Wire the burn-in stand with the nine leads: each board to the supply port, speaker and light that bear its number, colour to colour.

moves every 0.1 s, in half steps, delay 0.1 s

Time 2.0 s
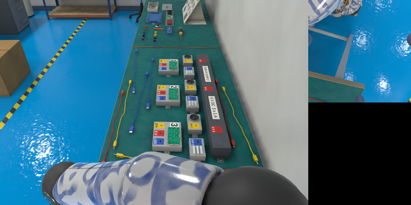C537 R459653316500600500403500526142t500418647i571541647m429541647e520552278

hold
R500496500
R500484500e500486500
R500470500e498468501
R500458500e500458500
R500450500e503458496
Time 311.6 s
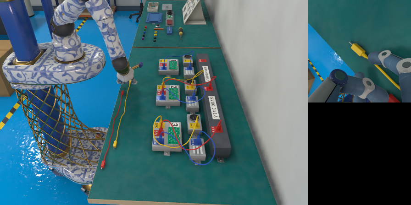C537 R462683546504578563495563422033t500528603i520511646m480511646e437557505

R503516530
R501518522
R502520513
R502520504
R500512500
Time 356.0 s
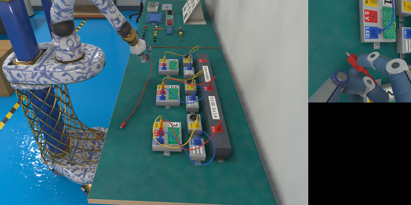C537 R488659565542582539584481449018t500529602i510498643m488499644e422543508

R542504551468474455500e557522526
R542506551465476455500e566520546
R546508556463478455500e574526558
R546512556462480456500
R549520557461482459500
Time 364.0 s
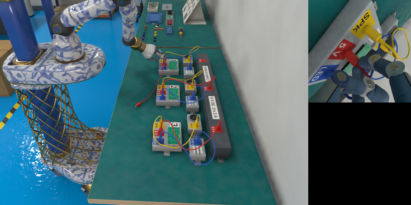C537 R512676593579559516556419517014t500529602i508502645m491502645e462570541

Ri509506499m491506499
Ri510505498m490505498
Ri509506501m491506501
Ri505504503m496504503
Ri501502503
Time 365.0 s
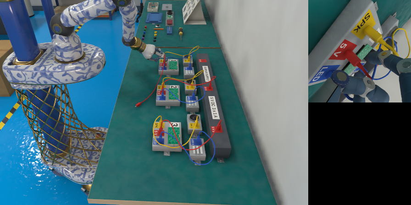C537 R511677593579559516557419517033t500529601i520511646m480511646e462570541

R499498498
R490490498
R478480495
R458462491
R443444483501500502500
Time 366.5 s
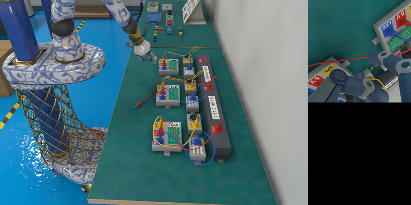C537 R491659550530592525583462542033t500529602i520511647m480511647e424537521

R494508421460470541500
R494512426455472541500
R493520428452476543500
R494530432452480543500
R495544434452484543500
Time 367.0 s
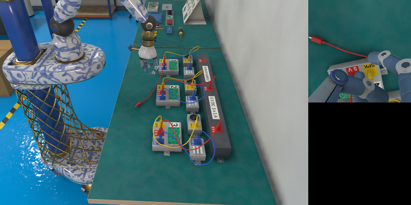C537 R487663526486598488571518568033t500529602i520511647m480511647e442545534

R495556438451486541500
R492564446457488536500
R490564456467492529500
R489550468480496518500
R490534483
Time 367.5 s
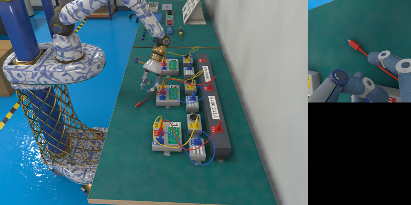C537 R485678511460579454551561560033t500529602i520511647m480511647e460566541

R493518494
hold
hold
hold
R491506486
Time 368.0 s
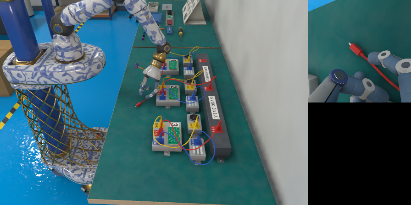C537 R484681509459578452550563559033t500529602i520511647m480511647e461567541

R482512475
R480516472499498498500
R482516475
R483518479
R488520484
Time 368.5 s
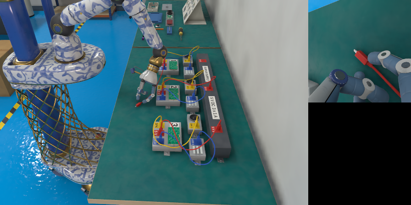C537 R479685503460578451550563559033t500529602i520511647m480511647e461568539

R493522490
R498520496
R500512500
Ri501504501m499504501e500504491
Ri501509502m499508502
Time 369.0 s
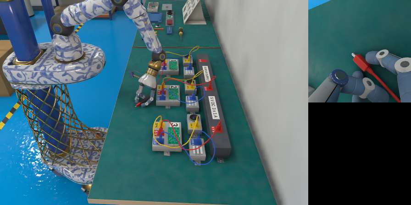C537 R479689502460578451550563559031t500529602i519508646m481508646e462570537

Ri502512503m498511503
Ri488502501m512501501
Ri484498498m515497498
Ri486498497
Ri496502500m504502500
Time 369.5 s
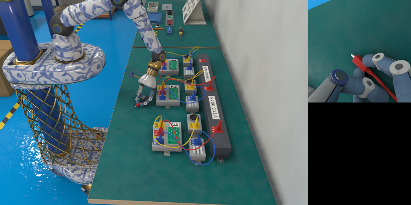C537 R478689502460578451550563559020t500528602i512505646m488505646e462571537

Ri497505501m504505501
Rm503505501
Ri498505501m502505501
Rt500500499
Ri499505501m501505501
Rt500500501
hold
Rt500500501
hold
Ri490495496m510496496
Ri482491489m517491489
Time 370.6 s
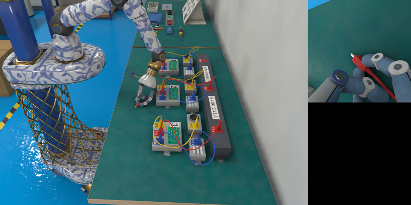C537 R478689502460578451550563559020t500529603i512505646m488505647e462570537

Rt500500499
Ri483495490m517495490
Ri484499491m516499491
hold
hold
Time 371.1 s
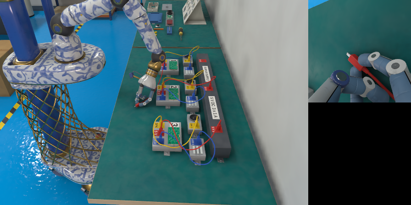C537 R478689501460578451550563559018t500529602i511500644m489500644e462571537

Rm516499492
hold
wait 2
R500488500
R500470500
R502442504
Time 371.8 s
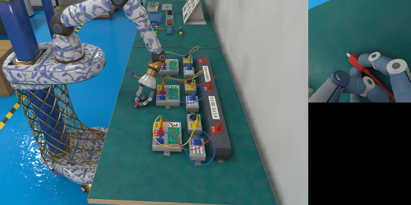C537 R478687501460578451550563559018t500528602i511500644m488500644e461568537

R505418506502500499500
R511396508504502494500
R516384515507502486500
R528386527508502481500
R540396538512504474500
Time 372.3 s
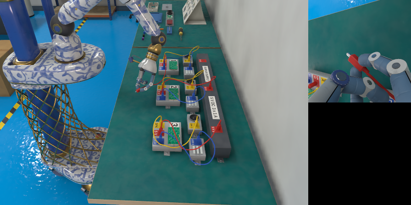C537 R481662504466582455555556561018t500529602i511500644m488500644e446548538

R557414550515504471500
R568430563516504468500
R575444571518506467500
R577454570521506466500
R580460571522506463500
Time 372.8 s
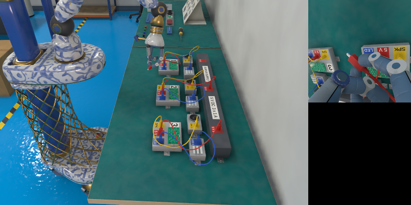C537 R499642521491595469570528565018t500528602i511500644m488500644e436538541

R581464572524506462500
R579468573526506461500
R579472573528506460500
R579474573529506462500
R582476574529506464500
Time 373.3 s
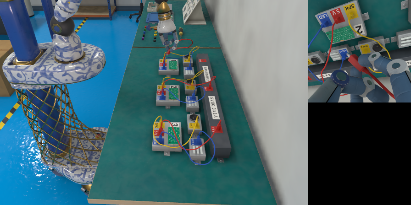C537 R521632542523597491577487563018t500529602i511500644m488500644e434537542

R583480573529506464500
R582482574531506463500
R582484576532504465500
R584488575531504468500
R587494576530504470500
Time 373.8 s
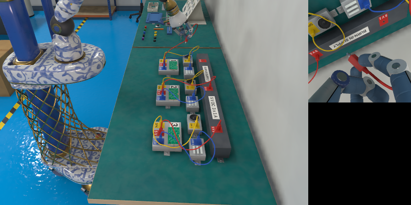C537 R544626564552584515570448549018t500528602i511500644m488500644e440541541

R586502579528502471500
R586514579529502473500
R584528575526502476500
R567560561523500478500
R546594545520500482500
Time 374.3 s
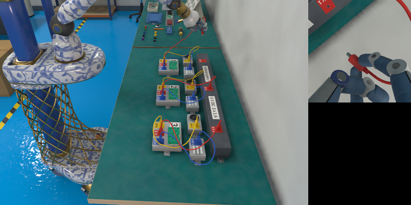C537 R567628585570564533556423532018t500529602i511500644m488500644e455557541

R525614519
R507624506505500496500
R499616503
R497600499
R497572499
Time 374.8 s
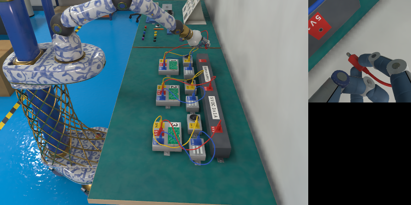C537 R572658590573557537551418526018t500528602i511500644m488500644e465579538

R497542499
R497518499
hold
hold
hold
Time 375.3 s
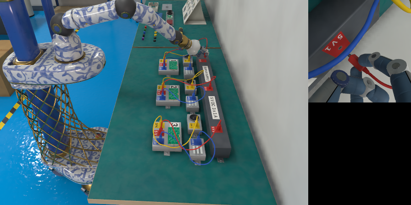C537 R572666589573557537551418526018t500529602i511500644m488500644e466583537

hold
R496506500502500499500
R490512498
R492512497503500501500
R497512499
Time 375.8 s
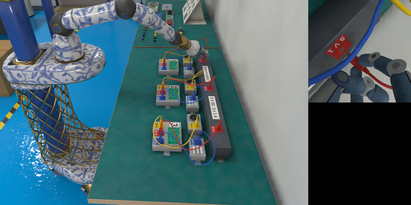C537 R571667589574556537551417525018t500528602i511500644m488500644e466583536

R500512500
R500510500
R498512501
R498516501
hold
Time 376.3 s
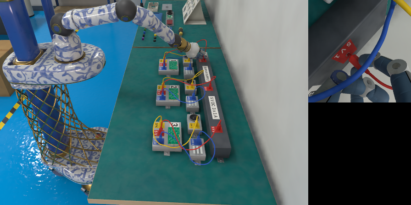C537 R571670589574556538551417524018t500529602i511502644m489502644e467586535

R500508500
hold
hold
Ri502503499m498502499
Rt500500499i509505499m491505499
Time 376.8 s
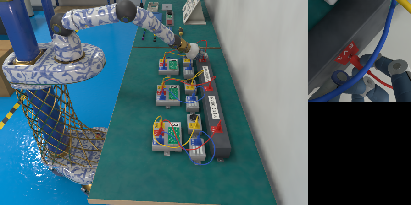C537 R570671589574556538551417524019t500529602i511503644m488503644e467587535

Ri510505498m490505498
Ri510504498m490505498
Rt500500501i506505501m494505501
Ri502504503m499504503
Ri499502504m502502504
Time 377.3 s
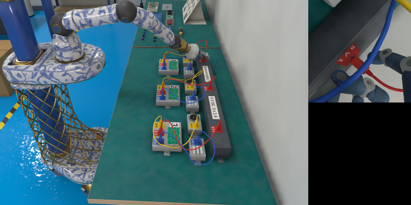C537 R570672589573557538551418524036t500529602i523511644m477511644e467587535

Ri497501503
hold
hold
Rm501500500
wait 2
R499492498498500501500
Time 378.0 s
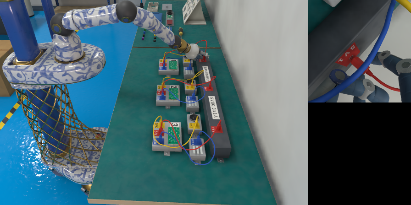C537 R571672589573557538551418524033t500529602i520512647m480511646e467587535

R499482498
R499478498499500503500
R499480498
R499488498499500503500
hold
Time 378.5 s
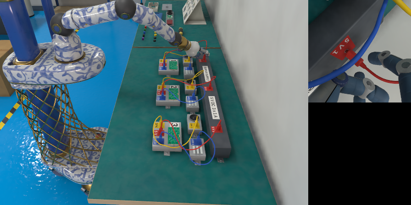C537 R570668589573558537552418525033t500529602i520512647m480511646e466583536

hold
hold
Ri492495500m509495500
Ri485491496m515492496
Ri485491495m515492495
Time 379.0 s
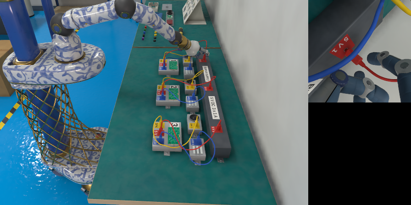C537 R570667589572559537553419525028t500529602i516510647m484509647e466582536

Ri486492494m514492494
Ri486492493m513493494
Ri483492490m516492491
Rm515494492
Ri485495491m514496492
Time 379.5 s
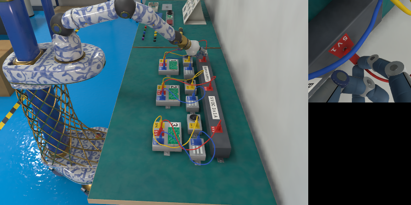C537 R570667589572558537553419525012t500529602i506501644m493501644e466582536

Rt500500499m514497492
Ri486496492
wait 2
R500510500
R501514502
R503516501
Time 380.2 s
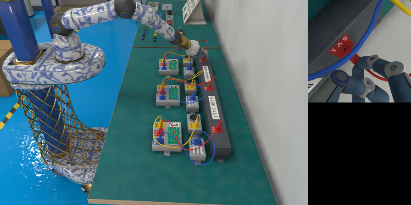C537 R570667589572558537552419525012t500529601i506502644m493502644e466583536

R504516503
R504518503
R503520501
R500528500
R498532501i486492491m514493491
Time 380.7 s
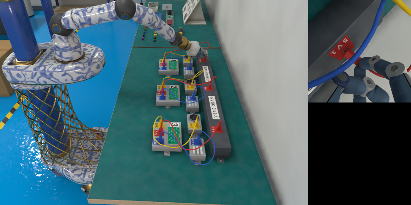C537 R571668589573557537552418525015t500529601i507506645m493506645e467585537

R498532501i486491491m514492491
Rt500500501
hold
hold
R499528498
R496532497
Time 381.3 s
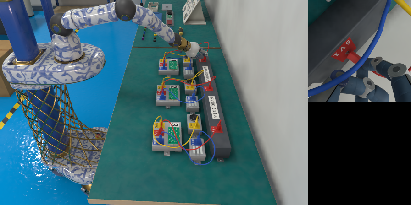C537 R570669589573557537551418525018t500529602i507510646m493510646e467585536

R496536495
R496538495
hold
R499534498
hold
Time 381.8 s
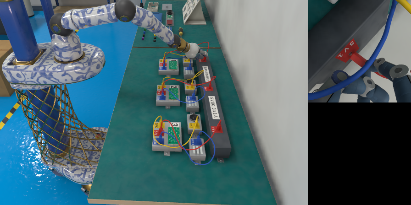C537 R570670588574556538550417525023t500529602i507514646m494514646e467586535

hold
R494536496
R487540495
R488542497
R493542499
hold
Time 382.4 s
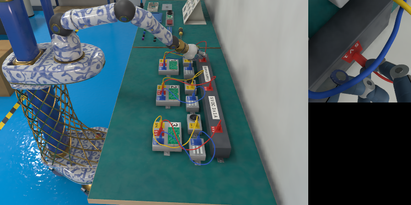C537 R568671587574556538550417524024t500529602i508515647m494514646e467586533

hold
hold
R504522503
R506510504
R506502504
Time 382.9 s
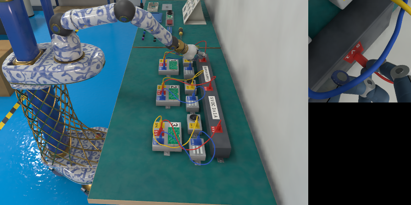C537 R567671587574556538550417524025t500529602i507515647m493515646e466585533

R503498501
R500502500
Ri486490490m514491490
Ri486492491m515493491
hold
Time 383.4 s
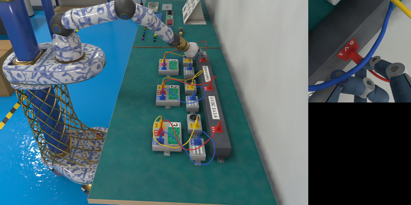C537 R569669588573558537552418525015t500529602i507506646m493506645e466583535

Ri502501498m498501498
Rt500500499i510505499m490505499
Ri510505499
Ri510504499m489504499
Rt500500501i510505501m490505501
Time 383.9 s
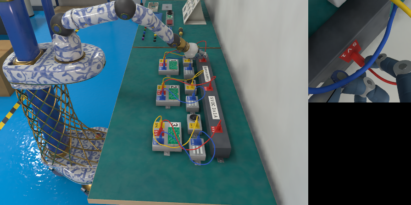C537 R568670588572559537553419525028t500529601i516511644m484510644e466583535

Ri505502502m495502502
Ri502500502m498500502
Rm501499502
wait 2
R491492495m501499500
R482482491i500499501
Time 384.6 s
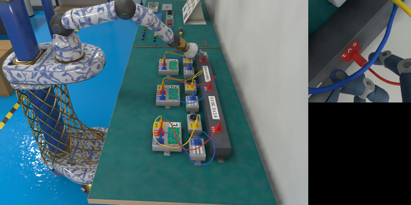C537 R568670588572559537553419525034t500529602i520512646m480512647e466583535

R467462482
R451446477
R446426475
R450410479
R464398488
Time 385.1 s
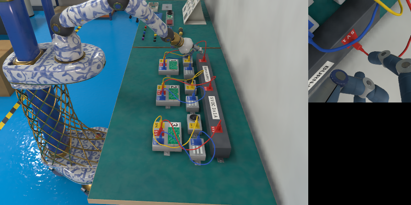C537 R557656582572558537553419525033t500529602i520511647m480511647e456564529

R473392495
R474390501
R468394502
R462412505500500500500
R461440503
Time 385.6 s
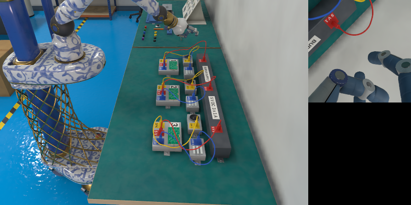C537 R548628581572558537553419525033t500529602i520511647m480511647e440544530

R472480502
R484508503
R496514500
hold
hold
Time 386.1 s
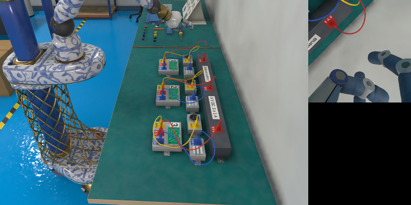C537 R543624582572559537553419525033t500529602i520511647m480511647e437542530

hold
R500490500t500488521i496498500m503498500
R500480500t500452542i501501500m498501500
R498476501t500448539i507504500m493504500
R498476501t500452522i512507500m488507500
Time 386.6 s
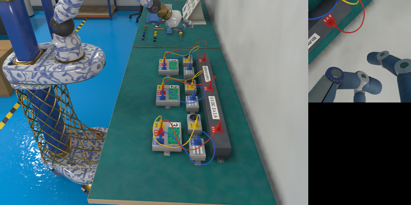C537 R543622582572559537553419525022t500514625i519510647m481511647e436541530

R500476500t500468506i515509500m485509500
R500480500t500476501i516509500m484509500
R500488500t500480500i516510500m484510500
Rt500481500i516510500m484509500
Rt500482500i517510499m484510500
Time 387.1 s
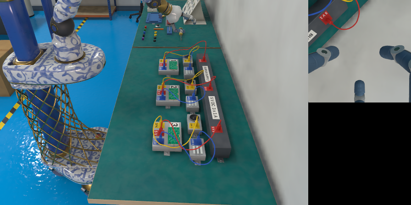C537 R542617582572559537553419525079t500452647i541524647m459524647e433539530

Rt500482500i517509499m483509499
Rt500482500i516509500m483509500
Rt500482500i516509500m484509500
Rt500485500i512507500m488507500
hold
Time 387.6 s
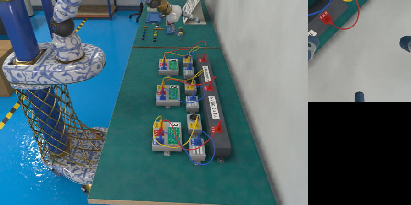C537 R542617582572559537553419525139t500422647i567539647m433538647e433539530

Rt500498500
hold
hold
hold
hold
